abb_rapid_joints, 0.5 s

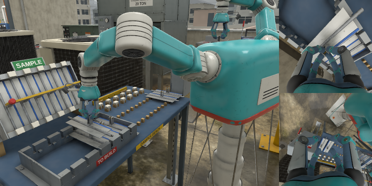R joints 134 74 -81 120 -40 97 166, 270 -197 396, 0 0 -100, 0 100 0, 40, tips 0 -27 123, 26 0 123, 0 26 123, -26 0 123. L joints 62 123 -81 112 -78 69 24, 261 612 135, -3 10 -99, 94 35 1, 13, tips 0 13 122, 10 0 121, 0 -13 122, -10 0 121. Torso joints 441. Base. Camera -448 859 488, 77 -54 -34, -57 -82 -1
T_ROB_R: MoveAbsJ [133.9,74.5,-81.3,119.6,-40.4,97.0,166.0], vmax, fine, tool0;
T_ROB_R: g_MoveTo 39.7;
T_ROB_R: Set_thumb [0.0,-26.7,123.1];
T_ROB_R: Set_index [26.4,0.0,123.0];
T_ROB_R: Set_middle [0.0,26.4,122.9];
T_ROB_R: Set_ring [-26.4,0.0,122.9];
T_ROB_L: MoveAbsJ [61.8,123.1,-81.5,112.5,-78.1,69.1,23.5], vmax, fine, tool0;
T_ROB_L: g_MoveTo 12.9;
T_ROB_L: Set_thumb [0.0,13.1,122.3];
T_ROB_L: Set_index [10.3,0.0,120.9];
T_ROB_L: Set_middle [0.0,-13.2,121.7];
T_ROB_L: Set_ring [-9.9,0.0,120.6];
Set_torso [441.3];
Set_base [0.0,0.0,0.0];

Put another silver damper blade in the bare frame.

T_ROB_R: MoveAbsJ [134.0,74.6,-81.3,119.7,-40.4,97.0,166.0], vmax, fine, tool0;
T_ROB_R: g_MoveTo 40.3;
T_ROB_R: Set_thumb [0.0,-26.9,123.5];
T_ROB_R: Set_index [26.8,0.0,123.0];
T_ROB_R: Set_middle [0.0,26.8,123.0];
T_ROB_R: Set_ring [-26.8,0.0,123.0];
T_ROB_L: MoveAbsJ [58.2,123.1,-86.5,104.5,-76.2,62.8,13.4], vmax, fine, tool0;
T_ROB_L: g_MoveTo 0.0;
T_ROB_L: Set_thumb [0.0,7.4,119.7];
T_ROB_L: Set_index [7.5,0.0,119.4];
T_ROB_L: Set_middle [0.0,-5.7,118.2];
T_ROB_L: Set_ring [-8.5,0.0,120.2];
Set_base [-0.1,0.0,0.0];
